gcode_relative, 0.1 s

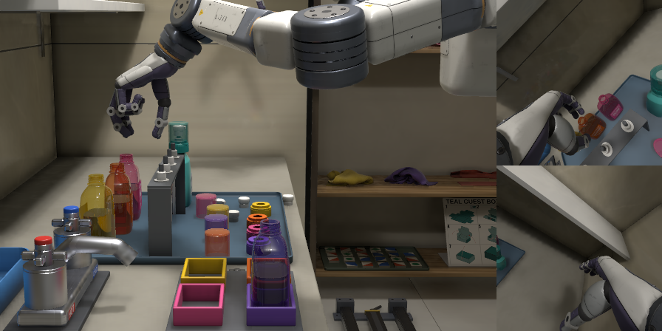R 569 -258 394, 0 0 -100, 100 0 0, 96, tips 15 -12 123, 21 106 124, 4 106 125, -13 107 122, -28 104 102. L 647 205 180, 3 0 -100, -100 9 -3, 37, tips 15 -21 124, 24 -73 125, 7 -73 125, -10 -40 66, -22 -39 59. Base. Camera 244 1483 377, 16 -97 -19, -99 -17 0

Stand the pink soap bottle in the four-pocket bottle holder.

T2 G91 G1 X12.1 Y-16.0 Z-5.1 A0.0 B0.0 C0.0 S37.2
